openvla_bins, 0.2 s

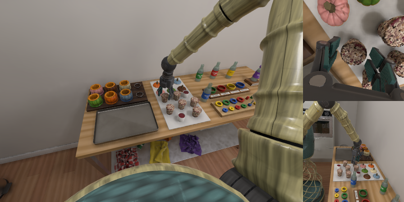R 97 -44 813, -1 71 71, 86 37 -36, 67. Base. Head -16 45. Camera 620, 0 -70 -71

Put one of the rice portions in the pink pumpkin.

128 128 128 130 128 128 106 128 128 128 128 128
